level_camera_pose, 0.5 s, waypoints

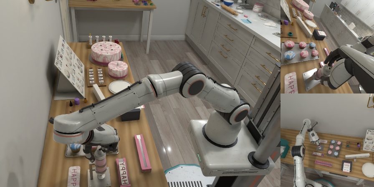R -106 752 574, 0 100 -1, 62 1 78, 54, tips 22 29 176, 34 104 178, 9 105 178, -15 58 85, -31 57 77. Base. Camera 1734, 5 60 80, 100 -8 0
R474688394500600499562501578054t500500500i500500500m500500500r500500500l500500500 B500500500

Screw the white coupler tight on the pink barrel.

R473688393499600500478500598055i499501500r500500506l501499507
